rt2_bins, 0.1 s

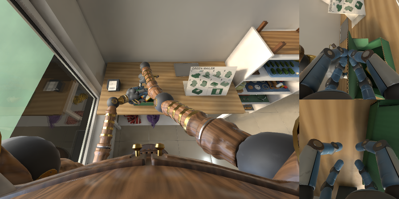R 787 27 931, 12 0 -99, -69 72 -8, 54, tips 0 -37 179, 36 0 179, 0 37 179, -37 0 179. L 596 23 1091, 52 -77 -37, -85 -44 -28, 4, tips 0 10 180, 16 -1 180, 1 -14 179, -12 0 180. Base. Head -1 62. Camera 100 1 1896, 47 -1 -88, -2 -100 0

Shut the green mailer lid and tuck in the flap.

0 128 128 128 128 128 128 185 128 128 128 128 128 128 128 128 128 128 128 128 126 128 125 128 115 128 255 128 123 124 121 127 121 128 135 122 135 128 121 128 128 128 128 128
